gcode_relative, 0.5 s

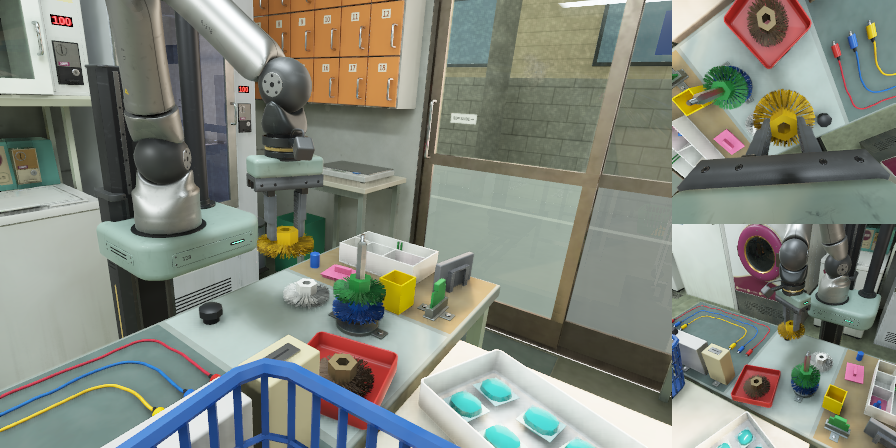R 452 -27 184, 0 0 -100, -40 -92 0, 35. Camera 891 -463 399, -58 75 -31, 78 62 4

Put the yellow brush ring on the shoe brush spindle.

G91 G1 X62.8 Y67.8 Z46.9 A0.0 B-0.1 C16.4 S0.5
